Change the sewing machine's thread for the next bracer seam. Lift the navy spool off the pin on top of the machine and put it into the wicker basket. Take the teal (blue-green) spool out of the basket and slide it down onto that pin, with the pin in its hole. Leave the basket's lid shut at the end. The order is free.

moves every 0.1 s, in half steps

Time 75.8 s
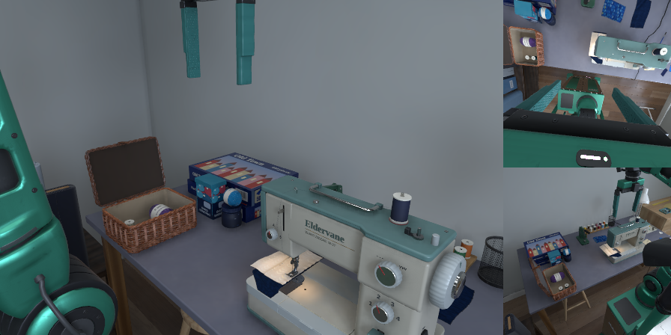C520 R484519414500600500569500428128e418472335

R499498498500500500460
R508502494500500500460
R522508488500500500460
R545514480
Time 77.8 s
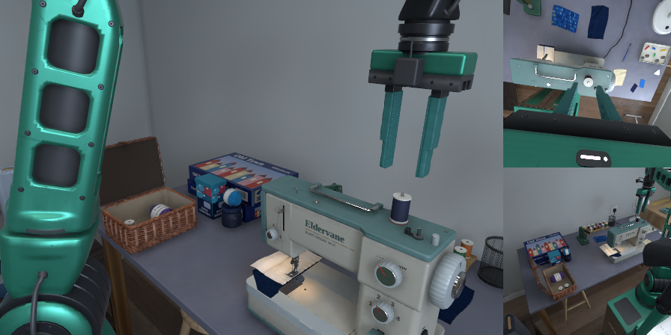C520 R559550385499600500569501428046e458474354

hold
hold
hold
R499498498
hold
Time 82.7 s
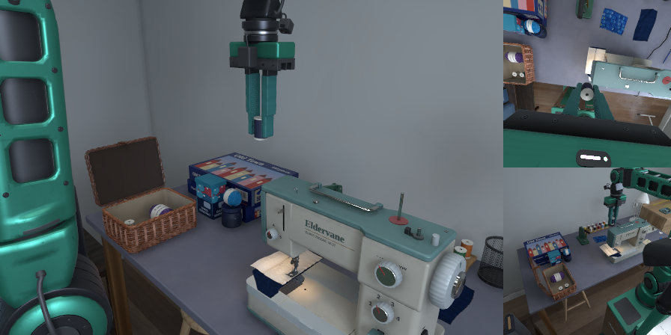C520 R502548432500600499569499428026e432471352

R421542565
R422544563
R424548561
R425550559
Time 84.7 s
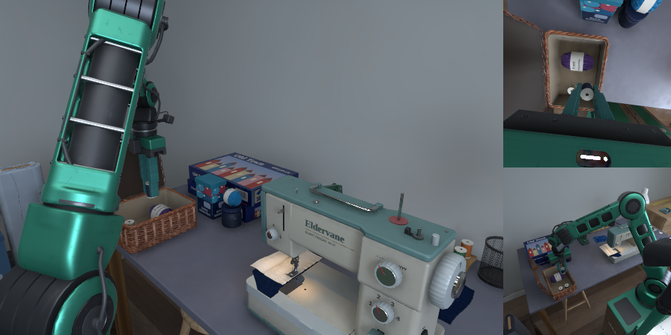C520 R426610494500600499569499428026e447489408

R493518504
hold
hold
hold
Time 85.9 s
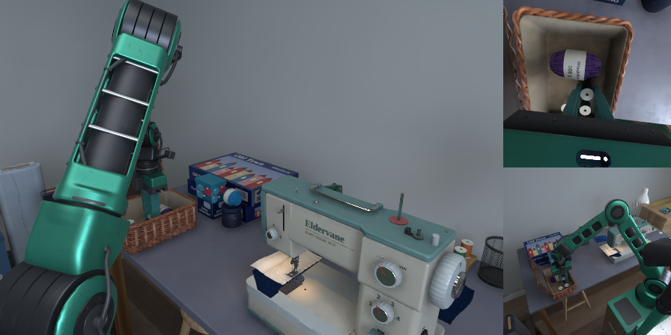C520 R425636495500600500569500428026e450499421

R499524498
R501518498
R498510499
R498502499
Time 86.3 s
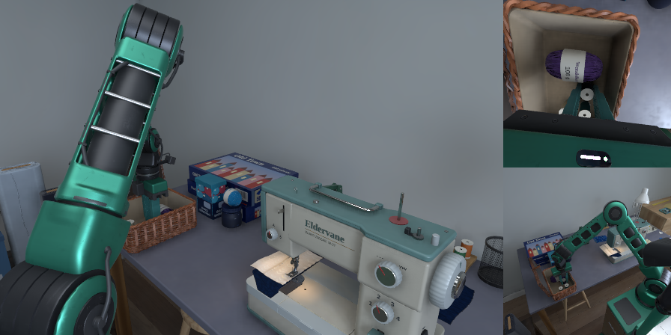C520 R425640495500600500569500428026e450501423

hold
hold
R499500498500500500511
hold
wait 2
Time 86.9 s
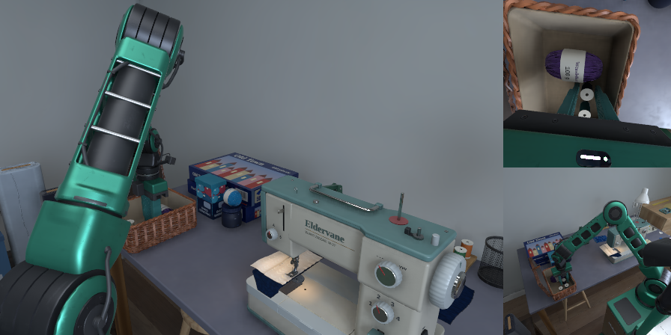C520 R425640495500600500569500428037e450501423

hold
R498498499
R498488499
R498472499
R498454499
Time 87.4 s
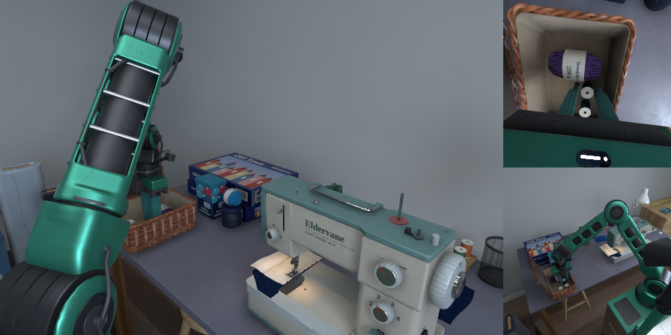C520 R425636495500600500569500428037e450500422

R499440498
R495440494500504500500
R492456491500514500500
R489476488500524500500
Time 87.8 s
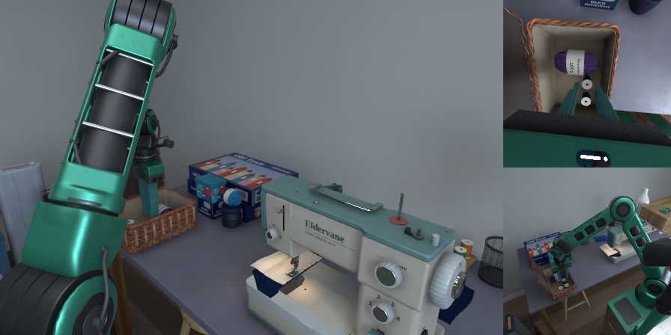C520 R424626494500600500564500423037e449495416

R487488488500530500500
R487496488500534500500
R485500485500536500500
R484502483500536500500e520516516
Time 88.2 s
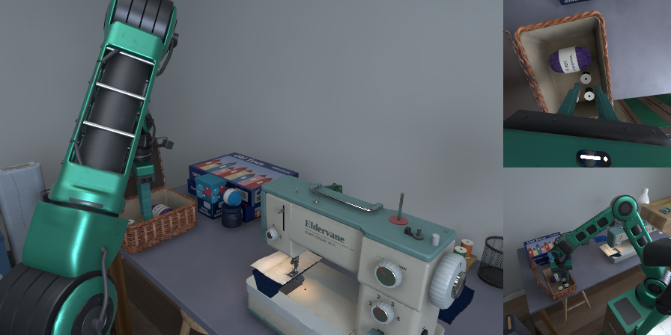C520 R422625491500600500542500409037e449494414

R484502483500536500500
R484500483500536500500
R482500484500536500500
R485500485500534500500
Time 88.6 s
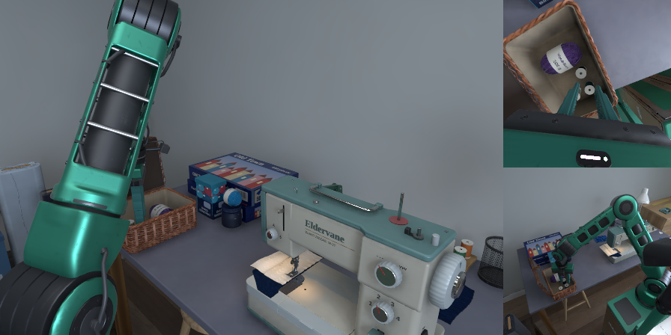C520 R418626488500600500517500401037e451494414

R487502486500534500500
R487500488500528500500
R490500491500518500500
R493498494500510500500
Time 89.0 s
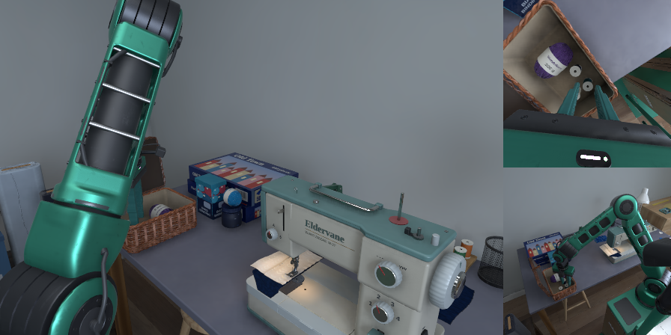C520 R417626486500600500499500400037e452494414

hold
R497498497
hold
hold
R498514499
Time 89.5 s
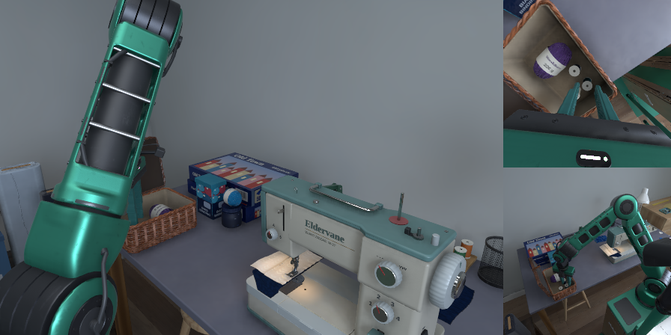C520 R416626486500600500498500400037e452494414

R499532498
R499546498
R499548498
R499542498
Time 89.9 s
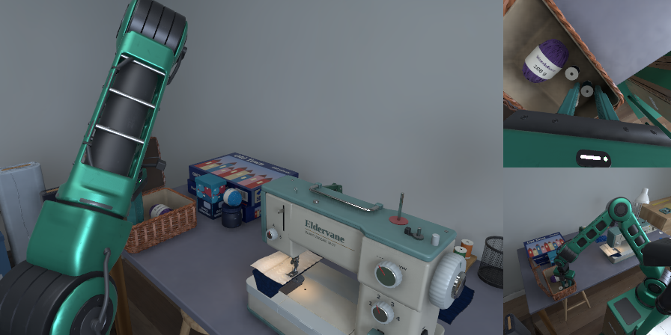C520 R416637486500600500498500400037e453498419

R499528498
R498514499
R498504499
hold
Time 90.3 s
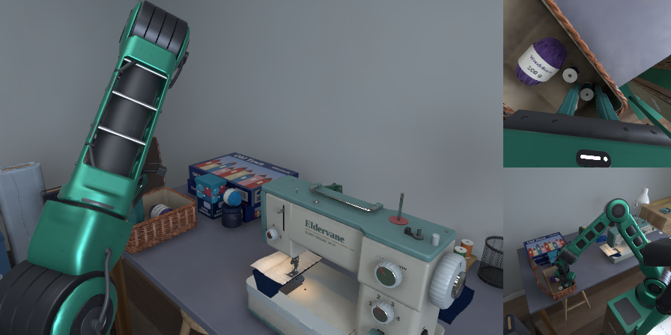C520 R416640486500600500498500400037e453500421

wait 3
R498498499
hold
R498498499
hold
R498498499
hold
R498498499500500500462
hold
hold
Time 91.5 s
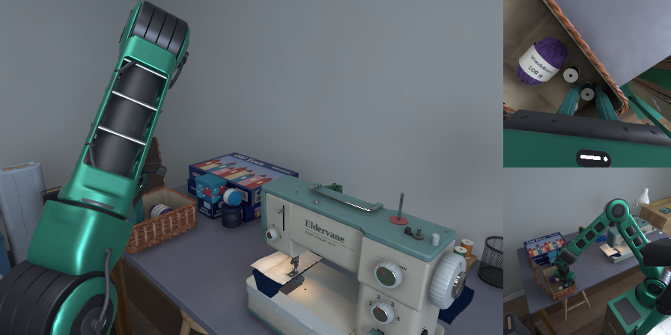C520 R416640486500600500498500400030e453500421

hold
hold
hold
R499488498
R499470498
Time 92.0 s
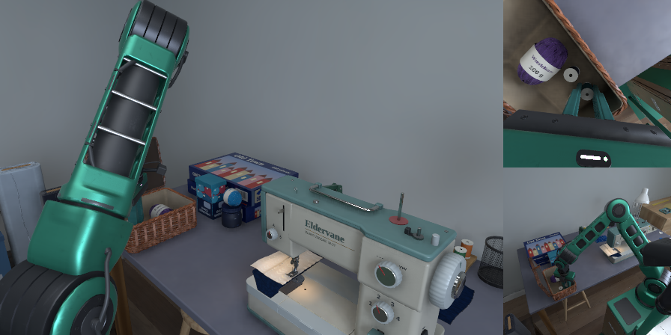C520 R416638486500600500498500400026e453500421

R498444499
R498420499
R501400498
R504392495
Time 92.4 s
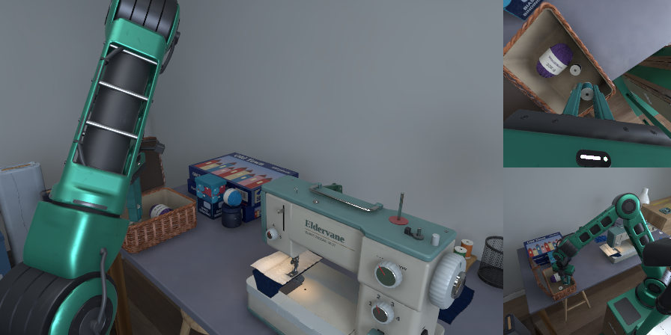C520 R417620486500600501498501400026e451493412

R515396485498498499500
R538410469498494499500
R561422455500490500500
R572434444500488500500e521470427
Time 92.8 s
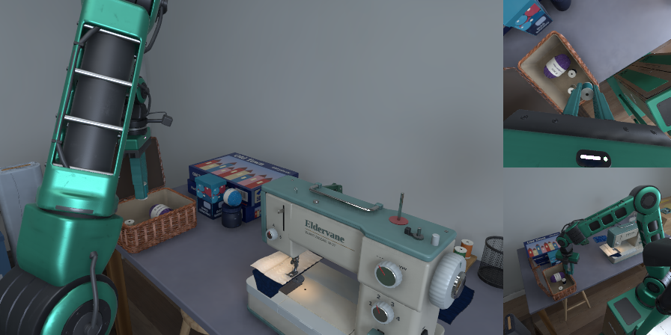C520 R426602479500600501503501400026e450483395

R578442439498486501500
R578444439498486501500
R580442440498488499500
R578444439498488499500
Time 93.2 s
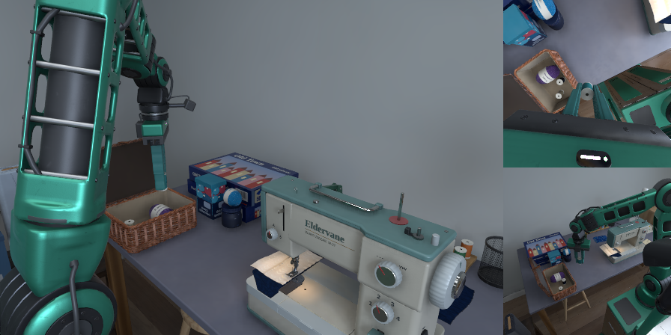C520 R444590467500600500513500401026e447475375

R580442440500486500500
R577444441500486500500
R578442439500488500500
R578444439498488499500
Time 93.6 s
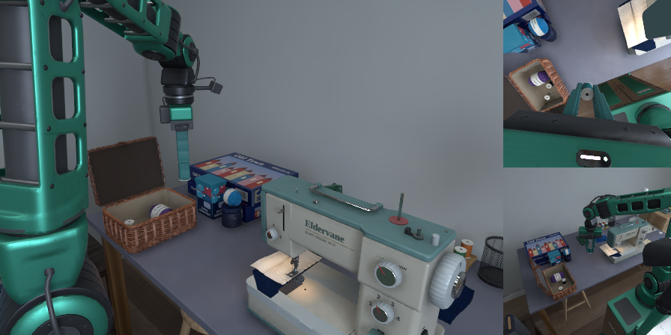C520 R461578454500600500523500403026e436471359

R578444439498486499500
R580444440498486499500
R581444436500486500500
R578450437500486500500
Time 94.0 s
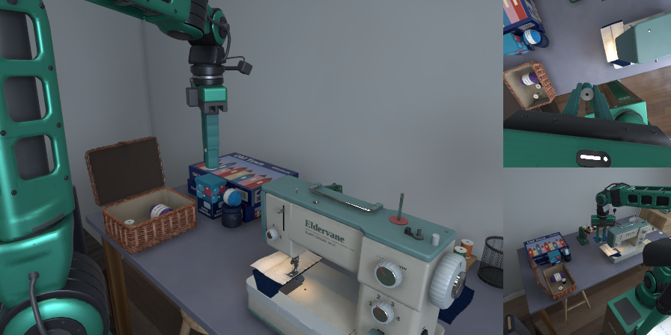C520 R479567442499600501533501406026e428471353

R578450437498486499500
R583450436498486499500
R580456438498484499500
R583458435501484498500
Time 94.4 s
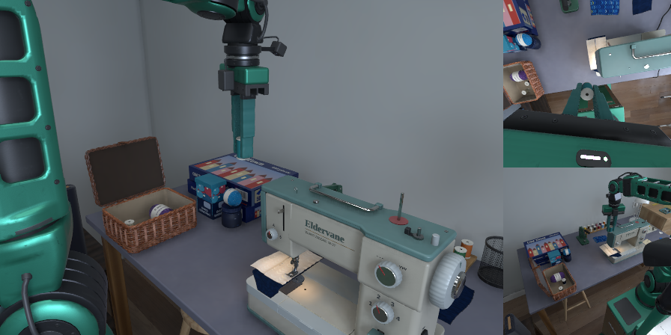C520 R495558431499600500543500410026e427471351

R583460435501484498500
R581462436498488499500
R583466435498490499500
R582472432498490499500
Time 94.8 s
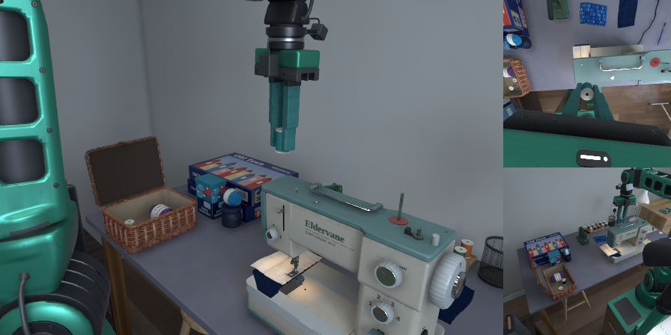C520 R516549415500600500553500415026e431471352

R585478431499490498500
R585486431499488498500
R585492431501488498500
R586500431500488500500
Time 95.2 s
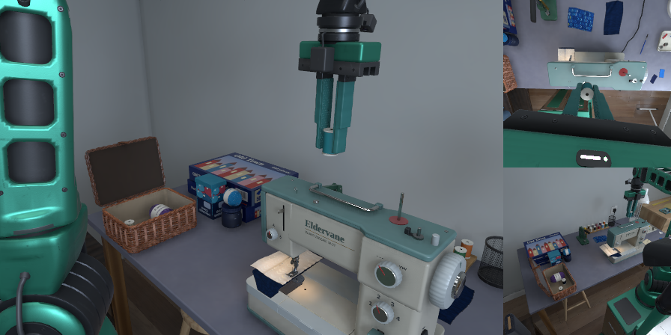C520 R533547403500600500559500419026e440471352

R588504432500488500500
R586506433501488498500
R578512439501488498500
R562518451501488498500
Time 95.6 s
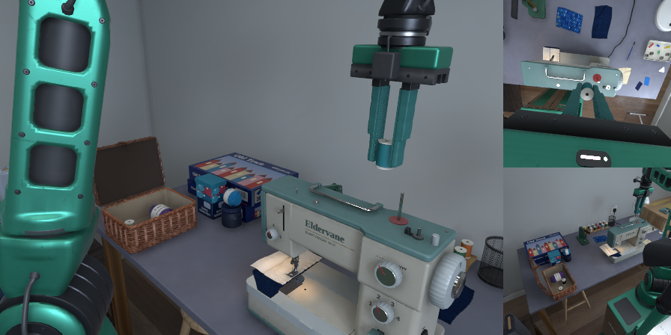C520 R554549388499600500567501426026e454473353

R544526465
R523530478
R509526490
R501510496
